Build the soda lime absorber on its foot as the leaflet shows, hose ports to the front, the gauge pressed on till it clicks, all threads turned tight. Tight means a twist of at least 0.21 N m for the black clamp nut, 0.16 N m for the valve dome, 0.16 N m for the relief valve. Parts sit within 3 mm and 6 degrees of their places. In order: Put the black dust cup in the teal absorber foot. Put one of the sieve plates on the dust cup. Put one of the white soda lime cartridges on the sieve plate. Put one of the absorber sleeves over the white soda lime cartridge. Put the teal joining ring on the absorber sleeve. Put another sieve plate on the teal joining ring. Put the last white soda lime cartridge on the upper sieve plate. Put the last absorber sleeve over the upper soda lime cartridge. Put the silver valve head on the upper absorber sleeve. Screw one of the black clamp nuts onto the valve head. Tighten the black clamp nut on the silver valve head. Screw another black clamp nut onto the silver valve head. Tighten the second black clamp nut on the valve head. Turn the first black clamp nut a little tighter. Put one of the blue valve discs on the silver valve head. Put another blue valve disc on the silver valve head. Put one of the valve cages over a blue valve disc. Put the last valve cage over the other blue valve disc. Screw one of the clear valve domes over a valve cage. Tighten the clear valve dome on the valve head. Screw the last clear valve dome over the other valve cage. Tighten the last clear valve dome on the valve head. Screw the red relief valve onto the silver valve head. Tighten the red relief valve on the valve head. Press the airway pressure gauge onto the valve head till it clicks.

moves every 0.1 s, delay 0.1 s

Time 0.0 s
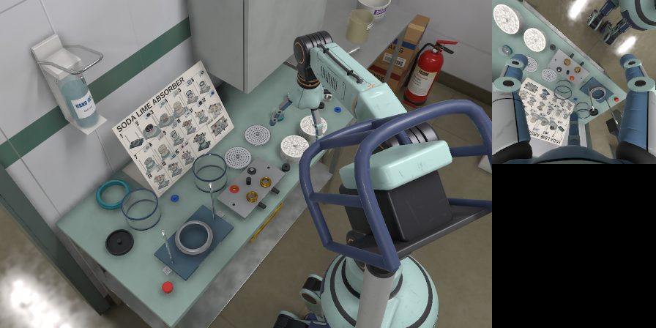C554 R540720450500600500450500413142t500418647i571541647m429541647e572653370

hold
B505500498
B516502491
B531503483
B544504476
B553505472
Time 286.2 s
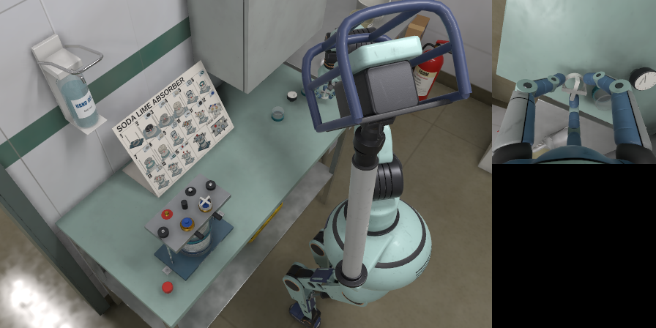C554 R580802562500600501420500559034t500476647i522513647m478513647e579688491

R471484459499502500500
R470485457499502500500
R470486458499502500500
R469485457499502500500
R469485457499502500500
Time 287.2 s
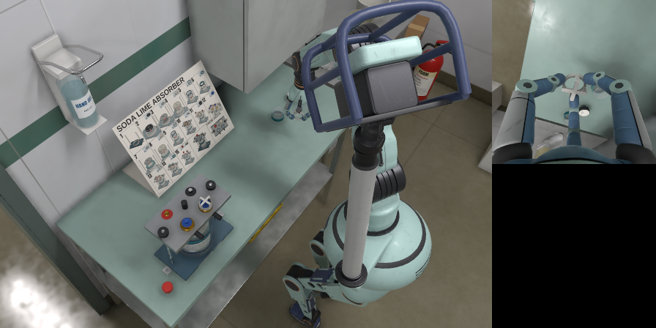C554 R546785515501600501425500566034t500476647i522513647m478513647e568663456

R469483458499503500500
R469484458499503500500
R469485457499503501500
R469485457499503501500
R469485458499503500500
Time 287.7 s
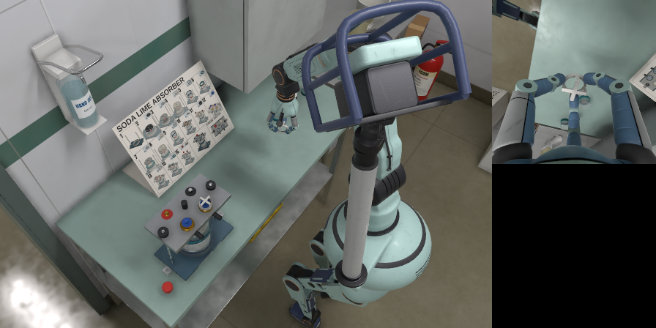C554 R530777492501600501429500571034t500476647i522513647m478513647e570658441

R468485458499503500500
R469485458499503501500
R469485457499503501500
R469485457
R468484458498502500500
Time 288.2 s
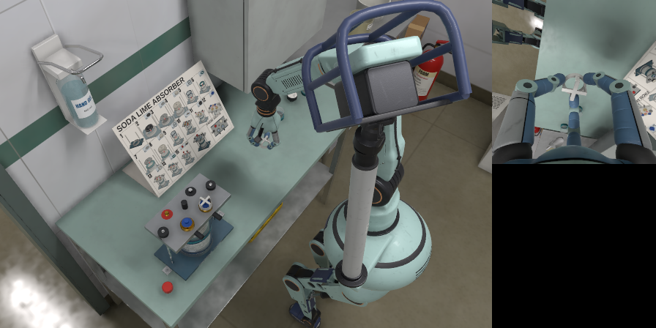C554 R513768469501600501433500574034t500476647i522513647m478513647e573655433

R468483458498503500500
R469483458499503501500
R468483457499503501500
R468483458499503500500
R468483458499503500500
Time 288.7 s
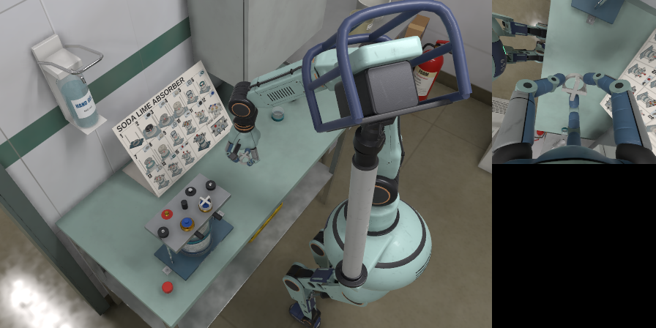C554 R496759446501600501437500578034t500476647i522513647m478513647e570656430

R468485457499503501500
R468486456499502501500
R469489457499502500500
R468491457499502500500
R467493456
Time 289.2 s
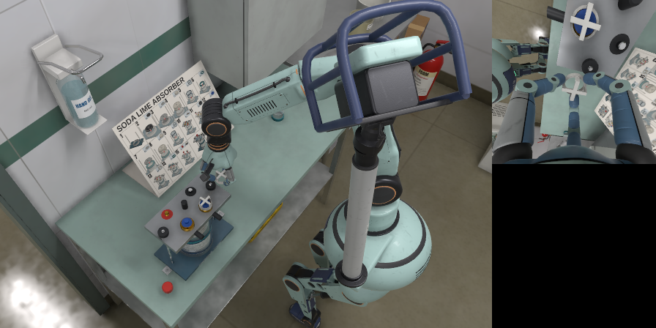C554 R479752422501600501441500581034t500476647i522513647m478513647e559659427

R468494455499501500500
R469497457499502501500
R471500460
R475502465
R480505472
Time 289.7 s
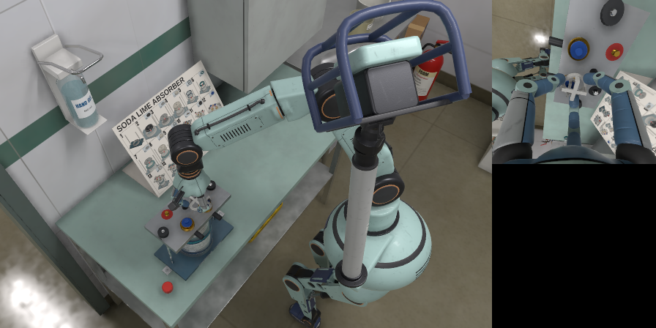C554 R462750400501600500443500582034t500476647i522513647m478513647e543666419

R486508481
R491508488
R496505494m504496498
hold
hold
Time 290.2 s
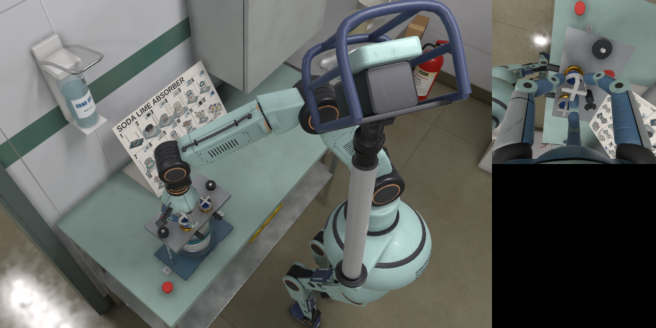C554 R458753394500600500442500582034t500476647i522512647m477513647e538669416

hold
R500501501
R501502501
R501503501
R501504501
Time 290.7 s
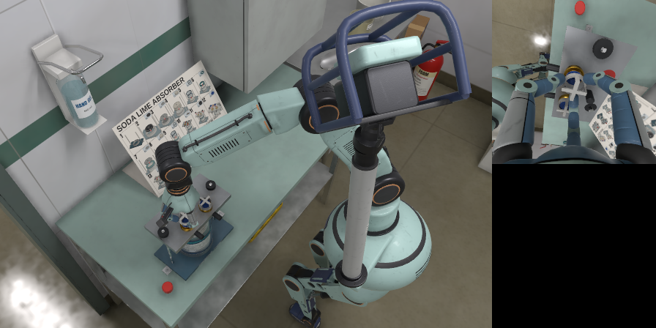C554 R458754394500600500442500582034t500476647i522512647m477513647e539669416

R500506500
R500506500
R500506500
R500505500
R500505500
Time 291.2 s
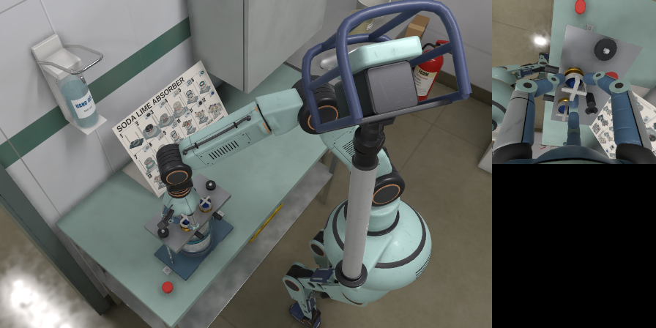C554 R458757394500600500442500582034t500476647i522512647m477513647e538669416

R500506500
R500506500
R500504500
R500502500i496497498m504498499
R500502500
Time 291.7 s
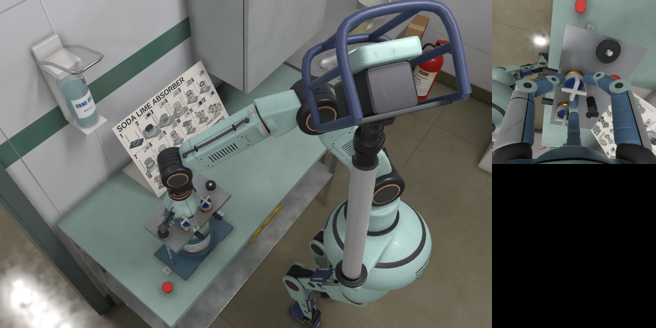C554 R458760394500600500442500582034t500476647i522512647m477513647e537670416

R500502500
R500502500
R500503500
hold
hold
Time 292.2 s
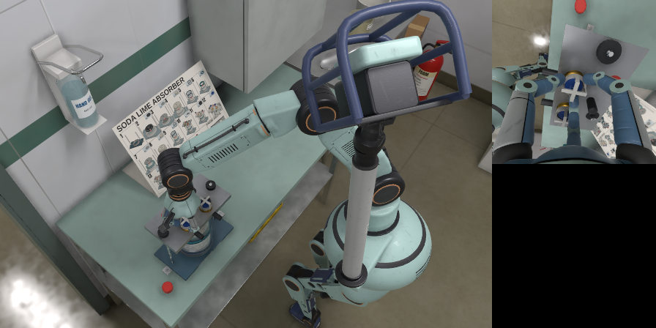C554 R458760394500600500442500582034t500476647i521512646m477513647e537670416

R500500500
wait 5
Rt500502499i498499499m502498499
Rt500499500i499500500m501500500
Rt500498500i502501500m498501500
Rt500496500i504502500m496502500
Rt500492500i507504500m493504500
Ri505503500m496503500
hold
Rt500499500
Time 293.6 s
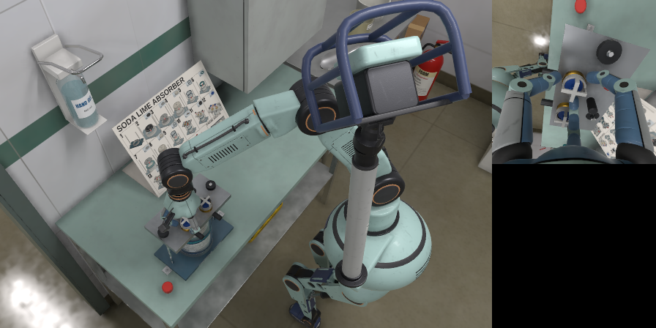C554 R458761394500600500442500582049t500467647i528516646m471517647e537670416

R500495500
R500486500
R500479500
R500477501
R503482505t500493500i506504501m494503500
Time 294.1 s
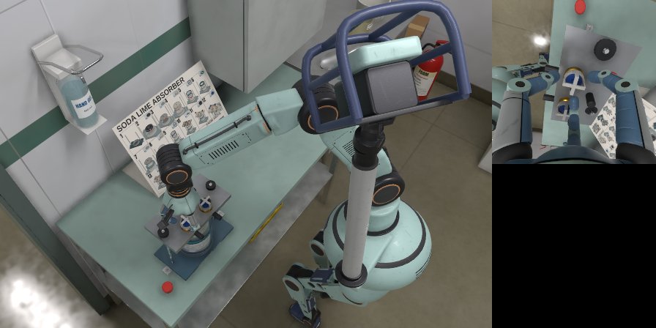C554 R458754394500600500442500582050t500467647i528516646m472517647e539669416

R506487510
R509492518i505503500
R514496526500498499500
R519501534500496500500
R523505541501495500500
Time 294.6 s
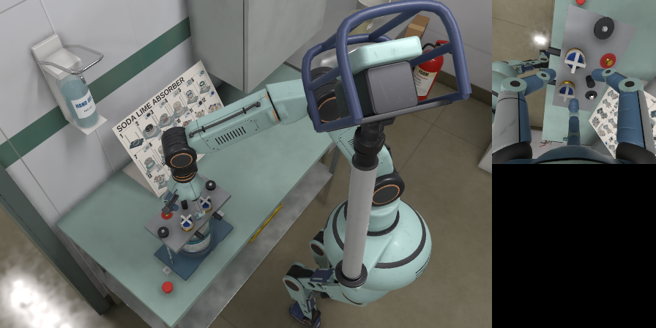C554 R464749404500600500441501580063t500460647i534520647m466520647e547664421

R525507544501494500500
R526509546501494500500
R526510545501494500500
R526511545501494500500
R526512545501493500500
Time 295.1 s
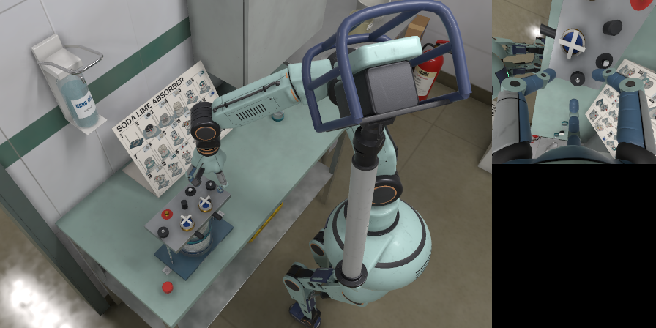C554 R478754428499600500432499573063t500460647i534520646m466520647e559659429

R526512545501492500500
R527512544501492500500
R528512544501491500500
R528512544501490500500
R527512544502490500500
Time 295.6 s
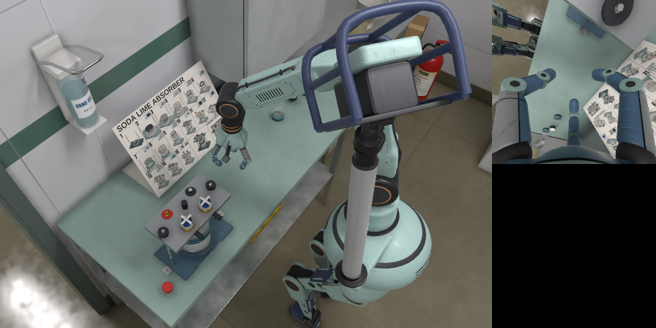C554 R493761452498600500421498562063t500460647i534520646m466520647e567656432

R527513545502490499500
R527513544501490499500
R526512544501490500500
R527513544502490500500
R527513545502490500500
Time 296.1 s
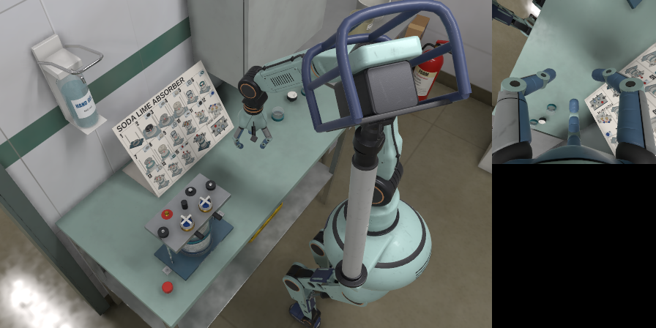C554 R508767477498600501411497545064t500460647i534520646m466520647e569657437

R526513545502490500500
R527513544502490500500
R527514544502490500500
R527514544502490499500
R527514544502490499500
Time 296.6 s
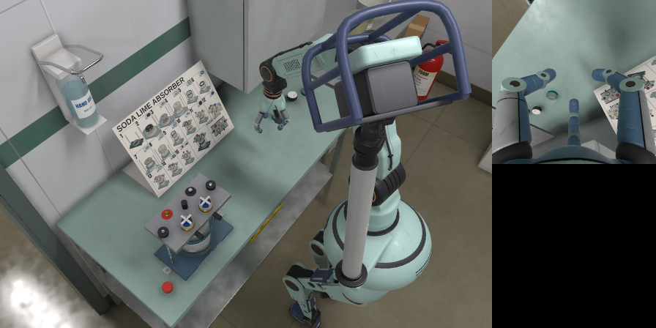C554 R523775501496600502404496527064t500460647i534520646m466520647e567660446

R528515543501490500500
R529515543501490500500
R529515543502491499500
R529515543502491499500
R528515543502491500500
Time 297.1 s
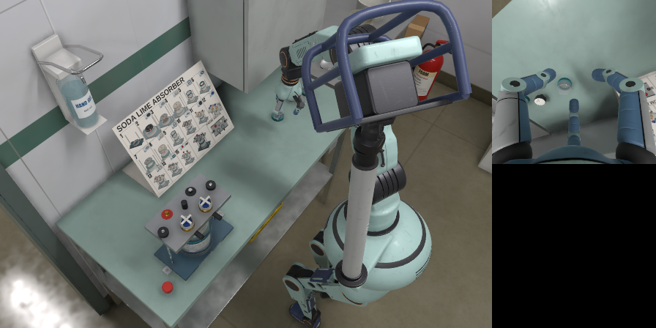C554 R539783524496600503400496509064t500460647i534520646m466520647e567667462

R528515545501492500500
R527514545501493500500
R525512545502494500500
R524512546502494500500
R523511547501495499500
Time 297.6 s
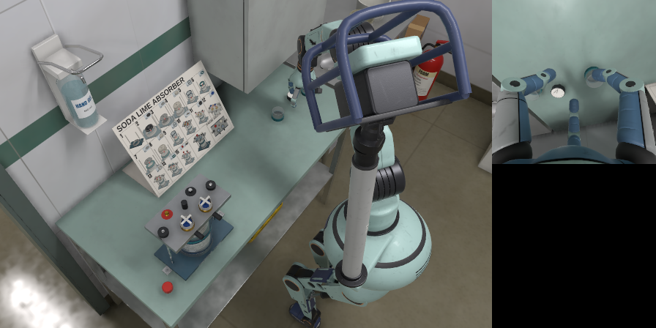C554 R554790549495600504400495494064t500460647i534520646m466520647e570678479

R522512546501496499500
R521512545501497500500
R519512541501498500500
R515512534501499500500
R511512526
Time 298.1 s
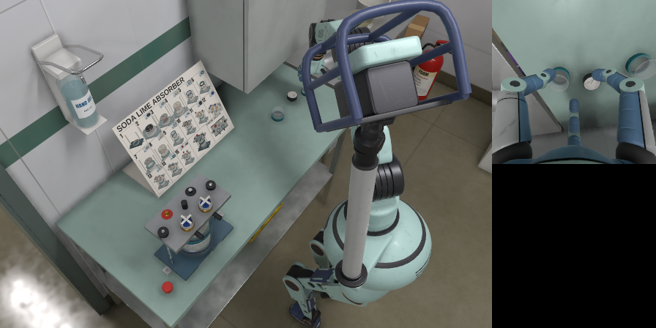C554 R566796572495600504401496488064t500460647i534520646m466520647e576694495

R507512518
R503510510
hold
R500501500
hold
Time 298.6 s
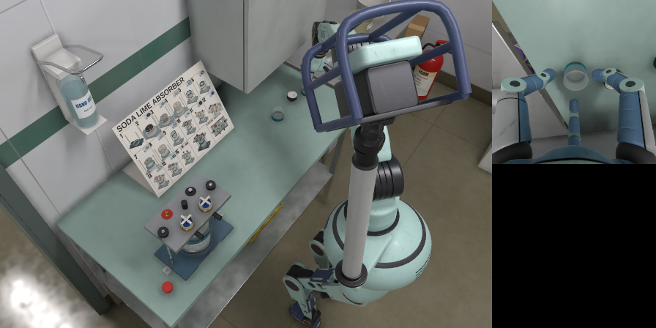C554 R569801579495600504401496487064t500460647i534520646m466520647e577700499

hold
R499501500
R498502501
R497503501
R496504501500499501500
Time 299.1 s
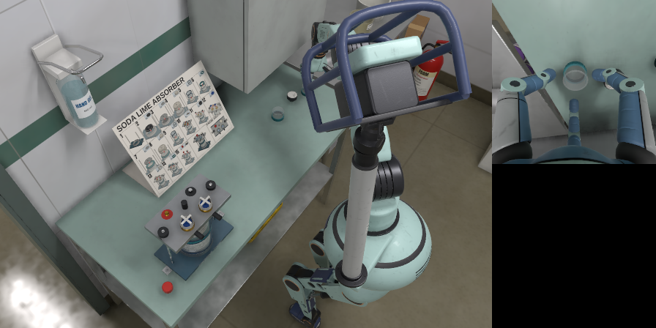C554 R568801579495600504401496488064t500460647i534520646m466520647e576701499

R496504502
R498505501
R499506500
R499506500
R500506500
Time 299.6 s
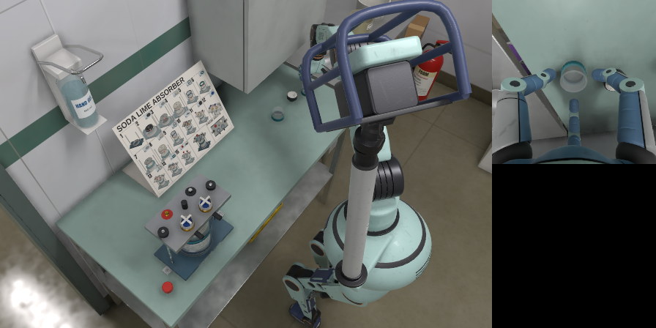C554 R567804580494600504401495487064t500460647i534520646m466520647e576703500

R500506500
R500505501
R499505501
R499505500
R500505500
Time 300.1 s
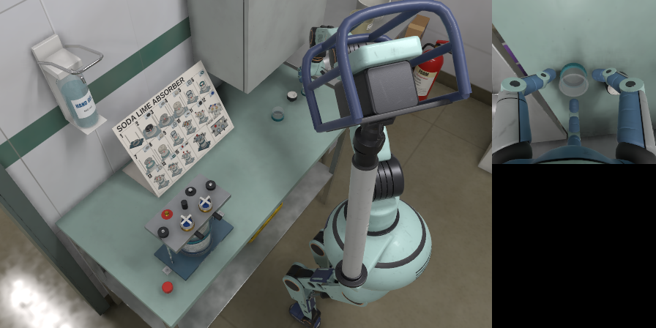C554 R567807580494600504401495487064t500460647i534520646m466520647e576704501

hold
hold
hold
Rt500505500i496497500m505497500
hold
Rt500505500i496497500m505497500
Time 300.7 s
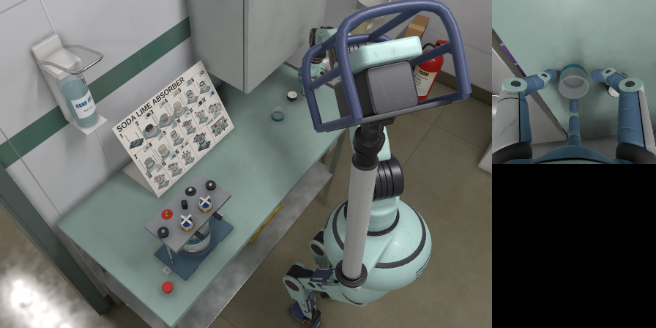C554 R567808580494600504401495487056t500464647i532518646m469518647e576705501

Rt500505500i496498500m505497500
Rt500505500i496498500m505497500
Rt500505500i496498500m505497500
Rt500505500i496498500m505497500
Rt500502500i498499500m503498499
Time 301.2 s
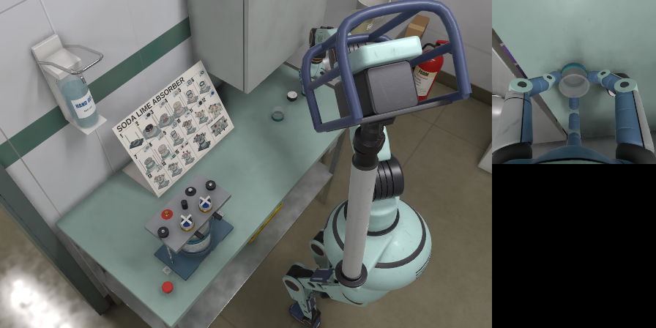C554 R567808580494600504401495487045t500470647i527516647m474515648e576705501

Rt500508497i491495496m511494495
Rt500514494i483490492m518489491
Rt500517493i479488490m521487489
hold
Rm520488491
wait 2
R500491499
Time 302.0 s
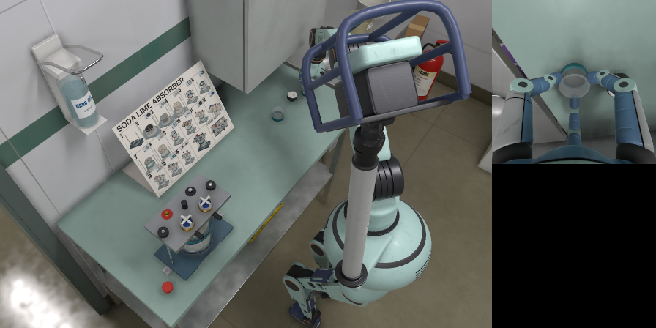C554 R567808580494600504401495487042t500471646i526515646m476515646e576705501

R499482498
R497480492
R495482484500498500500
R492483473500493499500
R488484463500489499500
